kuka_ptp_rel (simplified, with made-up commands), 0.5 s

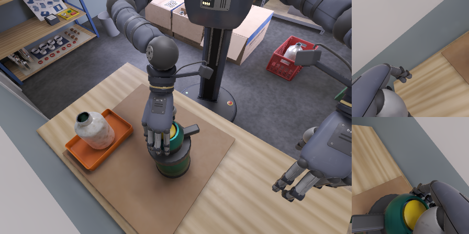R joints 90 8 -84 61 61 -68 48, 702 15 252, -1 2 -100, 99 15 -1, 96, tips 14 -10 123, 22 101 125, 3 102 125, -13 96 121, -27 92 108. L joints 90 36 -64 54 75 -74 -1, 732 300 343, 0 0 -100, -96 28 0, 94, tips 15 8 124, 24 -101 125, 6 -101 125, -10 -40 66, -21 -39 60. Torso joints 702. Base. Camera 901 138 701, -49 -23 -84, -35 94 -6

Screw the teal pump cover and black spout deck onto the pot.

R: PTP_REL {A1 2.92, A2 4.99, A3 2.19, A4 8.35, A5 -3.97, A6 1.24, A7 2.00}
R: SET_thumb({thumb_x 0.7, thumb_y -23.3, thumb_z -14.1})
R: SET_index({index_x -0.9, index_y 27.9, index_z -18.3})
R: SET_middle({middle_x 0.1, middle_y 27.3, middle_z -16.8})
R: SET_ring({ring_x 1.0, ring_y 30.5, ring_z -14.8})
R: SET_little({little_x -2.7, little_y 29.8, little_z -23.3})
L: PTP_REL {A1 0.03, A2 -0.12, A3 -0.04, A4 -0.08, A5 -0.05, A6 -0.01, A7 0.04}
L: GRIP(93.7)
